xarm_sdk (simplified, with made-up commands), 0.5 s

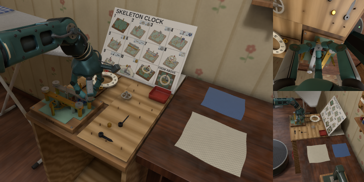R 426 143 840, -1 -1 -100, -99 -15 1, 19, tips 0 -18 151, 15 9 152, -15 9 152. Base. Camera 169 -356 1263, 56 59 -58, 76 -64 9
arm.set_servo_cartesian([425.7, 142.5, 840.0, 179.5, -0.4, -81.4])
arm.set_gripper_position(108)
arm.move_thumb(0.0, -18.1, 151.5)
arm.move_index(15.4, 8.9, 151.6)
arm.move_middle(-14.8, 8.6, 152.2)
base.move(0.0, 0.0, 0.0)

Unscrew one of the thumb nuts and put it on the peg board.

arm.set_servo_cartesian([425.7, 142.7, 840.0, 179.8, 0.0, -79.7])
arm.set_gripper_position(25)
arm.move_thumb(0.0, -16.0, 150.4)
arm.move_index(13.5, 7.9, 150.6)
arm.move_middle(-11.8, 6.6, 151.1)
base.move(-0.1, 0.0, 0.0)
